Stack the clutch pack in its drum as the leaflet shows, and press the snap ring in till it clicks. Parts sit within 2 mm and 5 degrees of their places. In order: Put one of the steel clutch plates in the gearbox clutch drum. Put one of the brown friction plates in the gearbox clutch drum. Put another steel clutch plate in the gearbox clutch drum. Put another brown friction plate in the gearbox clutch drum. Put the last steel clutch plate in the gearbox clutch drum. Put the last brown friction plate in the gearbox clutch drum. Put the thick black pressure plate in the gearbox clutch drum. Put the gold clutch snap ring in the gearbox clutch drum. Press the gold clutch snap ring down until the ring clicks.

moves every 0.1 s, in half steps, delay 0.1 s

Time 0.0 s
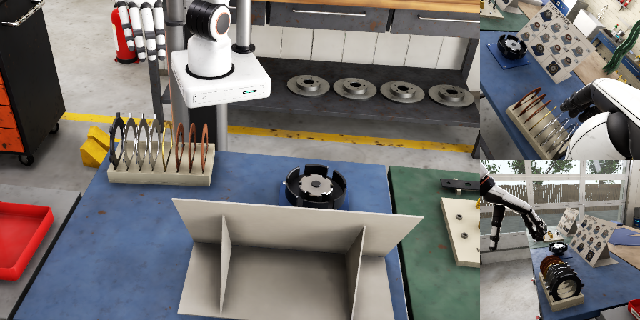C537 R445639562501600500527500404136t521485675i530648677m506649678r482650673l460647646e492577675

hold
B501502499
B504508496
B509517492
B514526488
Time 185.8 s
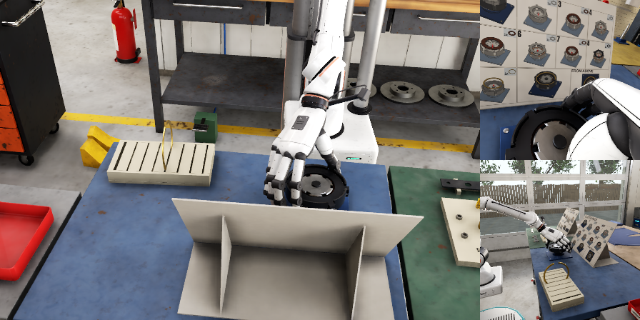C537 R544695479521594473431494428136t522471669i532643676m506659673r482659668l460656640e570608620

R500494502i499485503
Rt500502501i500493502
R500492502t500499500i500500501
R498490500t500499499i500501500m500501499r500501499l500501499
R498486500t500499498m500502498r500502498l500502498
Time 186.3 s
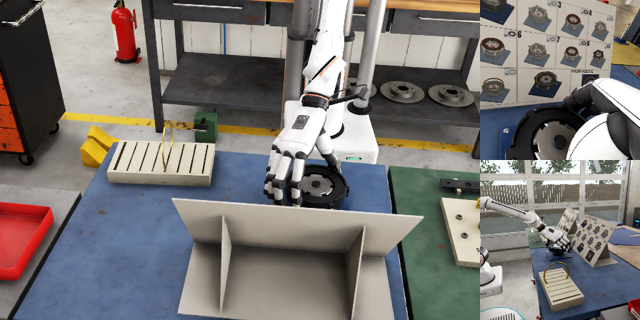C537 R544695479521594473431494428136t521470669i532645676m506659673r482659668l460656640e570608621

R500484502t500498498i500501500m500503498r500503498l500503497
R500478502500500498500t500496497i500504500m500505497r500505497l500504497
R500472502t501493495i499511496m500509493r500509494l500507495
R498470502t498496497i499514493m500506495r500506495
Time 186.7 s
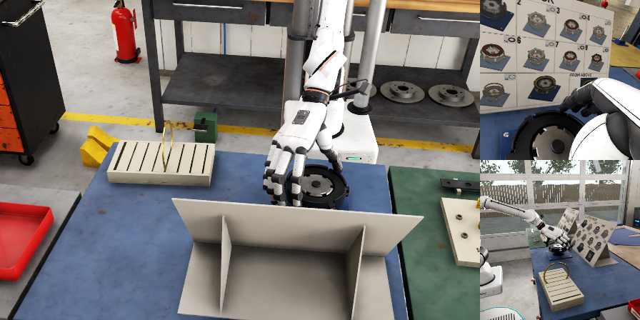C537 R544691479521594472431494428136t522467666i532647676m506662671r482662665l460659637e570608622

R498468502t499501499i499514491m500502498r500502498l500501499
R500472500t500504502m500498502r500498501
R500476500t501505502i499504497m500497502r500497502
R500486502m500497502l500501499
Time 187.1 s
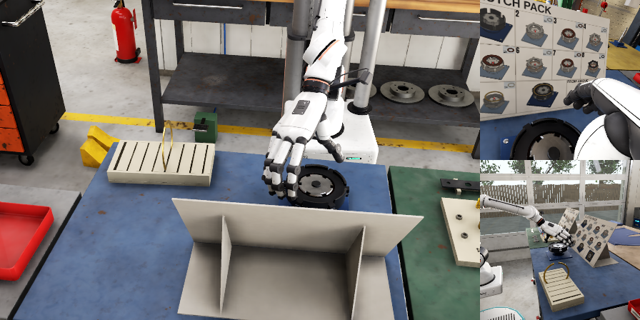C537 R544685479522594472431494428136t521465664i531662668m506667666r482668661l460661636e570608623

hold
hold
Ri500499500
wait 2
R498500500
hold
R500500500
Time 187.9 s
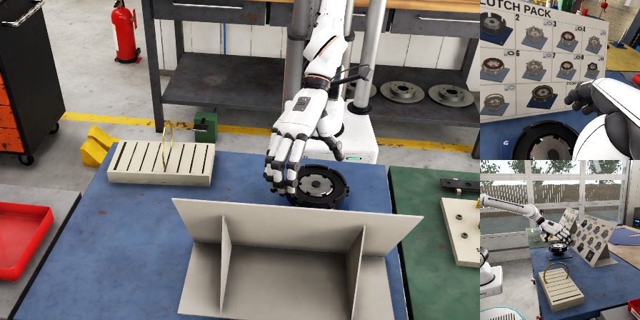C537 R544683479522594472431495428136t522469665i530663667m506664668r482665663l461659637e570608624

hold
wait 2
R487496504501500504500t500496498i500504497m500504497r500504497l499506495
R471492507501500506500
R450486514504498510500
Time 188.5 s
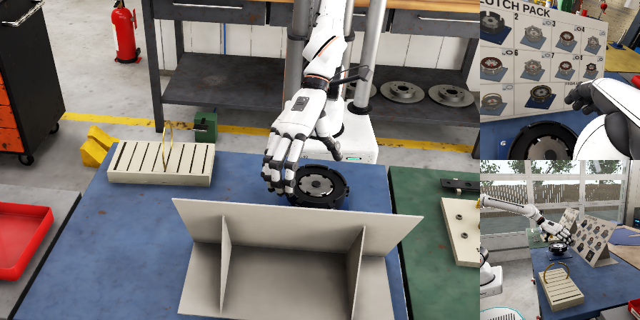C537 R542683480520594473431494428136t522467664i530665665m506666667r482667661l461662635e570608624

R429482522506498513500
R408476529509496519500
R395474538512496522500
R390476545512496524500
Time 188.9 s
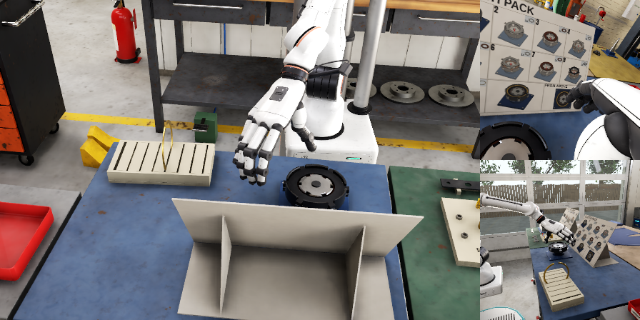C537 R525679485510597478434490425136t522465663i530667664m506668666r482669660l460665632e571608623

R390478549514494526500
R391478552516492526500
R392478556517490528500
R394480558519488529500
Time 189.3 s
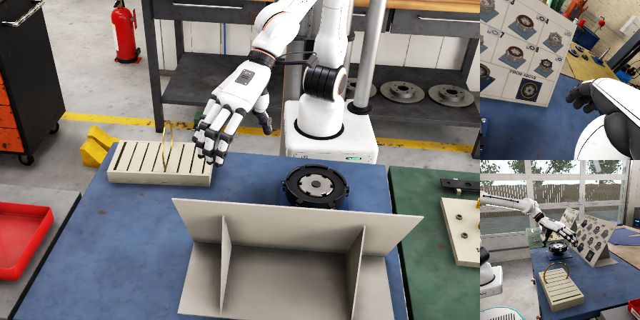C537 R500674496493599488441486420136t522465663i530667664m506668666r482669660l460665632e572608622

R400482557521486529500
R400482555526480532500
R403484553528474536500
R410488541531468538500
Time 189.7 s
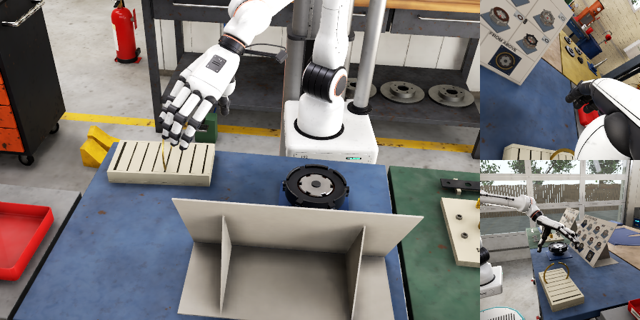C537 R476670509472596501456488411136t522465663i530667664m506668666r482669660l460665632e571608619

R416492532531464539500
R432496519529464538500
R447500511526468532500
R464502504518478523500
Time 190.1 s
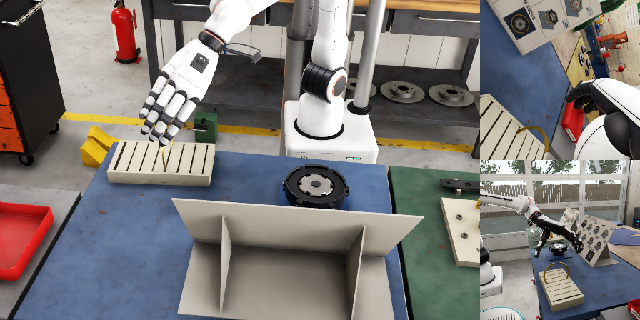C537 R458668515445583510484501401136t522465663i530667664m506668666r482669660l460665632e568607615

R480502501511488514500
R492498501505494507500
R498498500
hold
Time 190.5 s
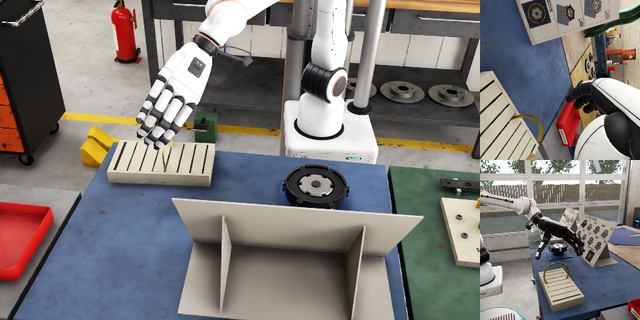C537 R453668515437577510492507401136t522465663i530667664m506668666r482669660l460665632e566608614

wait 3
R502498502
R504498501
hold
hold
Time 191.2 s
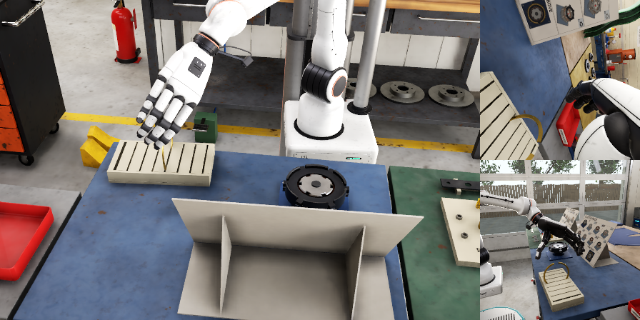C537 R454668515437577510492507401136t522465663i530667664m506668666r482669660l460665632e566608614

hold
R501514504t500505504i500496504m500494505r500494504l500493506
R499532506502498502500t500511508i500490508m500489509r500489508l500488509
R500558510504498501500t500511507i500488509m500487509r500488509l500487510
R500576514t500506503i500487508m500487507r500489508l500489508
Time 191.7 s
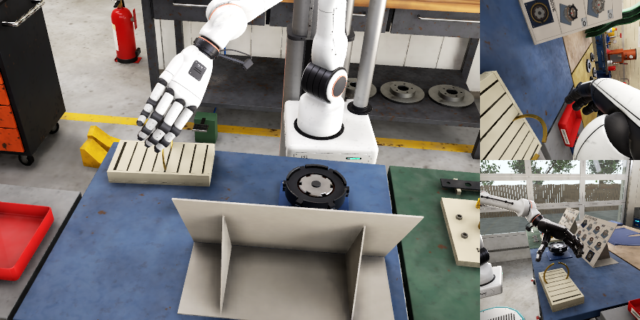C537 R454672516437577511492508401136t521470667i530663668m506662671r482664664l460658638e566608614

R503580516502500500500t500501500i500487507m500486504r500488505l500490507
R502568514t500501500i500486504m500487502r500487503l501490506
R504548510t500507504i500488502m500490501r500488501l501492504
R503530508t500511505r500489500l500496502
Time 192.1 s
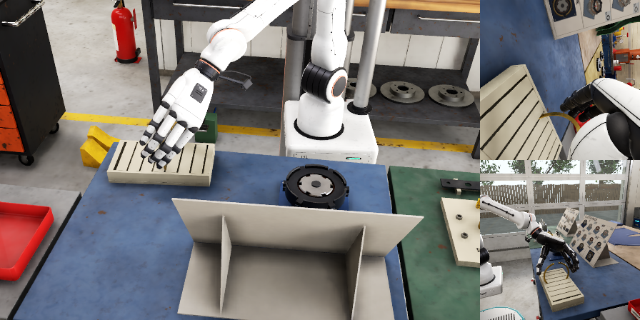C537 R454688519437576512492509401136t521476671i530645677m506644678r482647672l460643648e565608613

R501512504t500511505i500495500m500495500r500495500
R500504502t500512502i500495500m500495500r500496500
Rt500509501l500499500
Rt500507502i500497501m500501500r500495500l500495502
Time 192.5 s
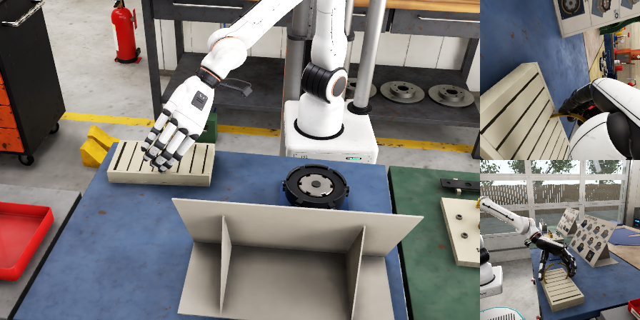C537 R454692520437576512492509401128t521488676i530637678m506637678r482638672l460639650e565608613

Rt500510503i500492502m499500500
Rt500515503i499489502m500498500
Rt501515503
Ri499488501r500499500l501499501
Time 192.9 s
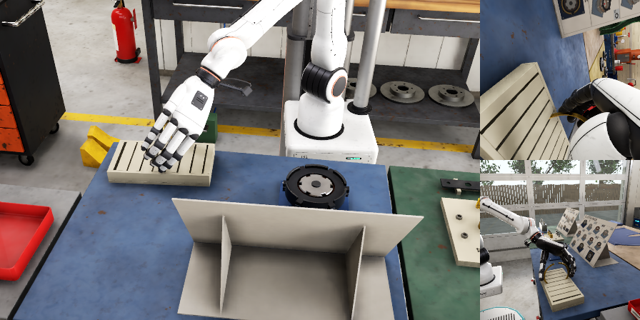C537 R454692520437576512492509401124t521491677i530638678m505635678r482633672l460635652e565608613

hold
Ri500487502
Rm500507500r500506500l500506497
Rr500507499l500505498
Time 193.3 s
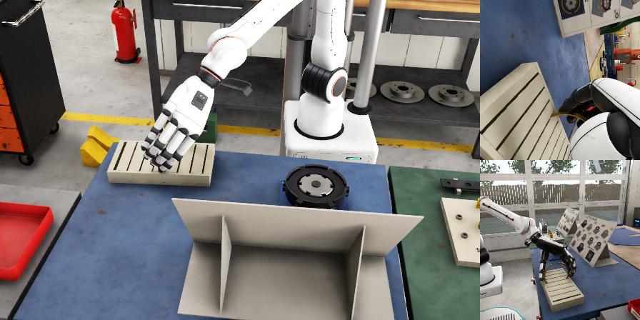C537 R454692520437576512492509401123t521492677i530639677m506634678r482632672l461634652e565608613

Ri499487502m500507500r500507499l499503499
Rm500507499r500507499l498503498
Rm500507499r500507499l498502499
Rm500507499r500507499l499502499
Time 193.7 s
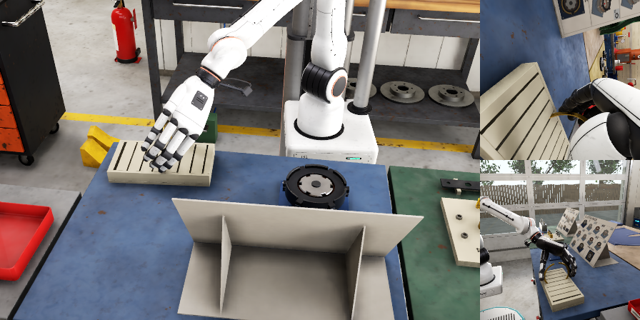C537 R454692520437576512492509401127t521492677i530639678m506643678r482641671l460638650e565608613

Rm500507499r499507498
Rm500507499r499507498
hold
hold
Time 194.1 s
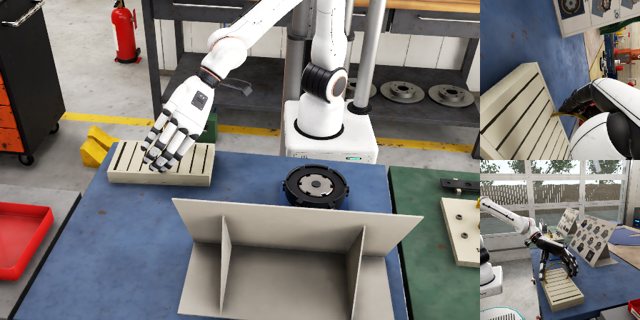C537 R454692520437576512492509401132t521492677i530639678m506652677r481650669l460638651e565608613

R502498500
R502494500
R502482500
R502464500
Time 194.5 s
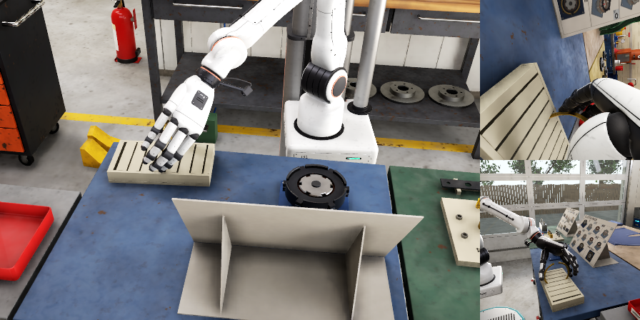C537 R454691519437576512492510401133t521492677i530639678m506655676r481653669l460638651e565608613

R506438499
R517420495
R553424479499500492500
R587442463497500482500
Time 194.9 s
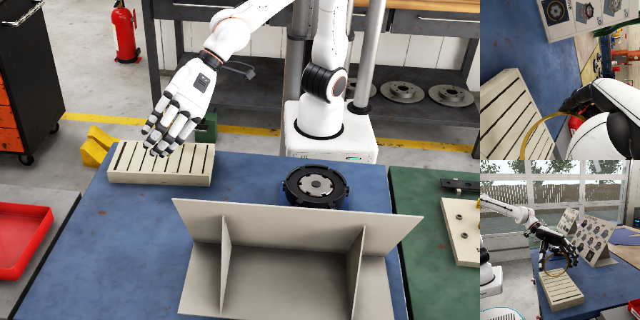C537 R457678518437577512493509401133t521492677i530639678m506655676r481653669l460638651e567607615

R602458455495502472500
R602472455496504462500
R600480455494502450500
R596486458491502445500
